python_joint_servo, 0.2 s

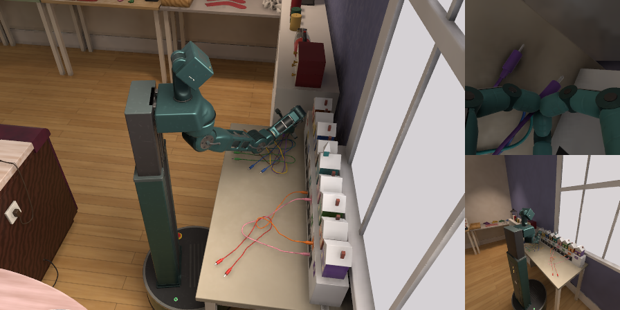R joints -32 52 56 37 -105 41, 562 415 51, 36 45 -82, 93 -22 29, 2, tips 0 -11 136, 5 3 134, -9 5 137. Torso joints 530. Base. Camera 105 -1119 1309, 7 74 -67, 100 -8 2
arm.servo_j([-0.567, 0.915, 0.970, 0.648, -1.839, 0.719])
arm.gripper.move(0.002)
arm.move_thumb(0.000, -0.011, 0.136)
arm.move_index(0.005, 0.003, 0.134)
arm.move_middle(-0.009, 0.005, 0.137)
torso.move(0.530)
base.move(0.000, 0.000, 0.000)

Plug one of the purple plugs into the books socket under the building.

arm.servo_j([-0.600, 0.778, 1.343, 0.642, -1.868, 1.013])
arm.gripper.move(0.000)
arm.move_thumb(0.000, -0.002, 0.130)
arm.move_index(-0.003, -0.002, 0.128)
arm.move_middle(0.004, -0.003, 0.126)
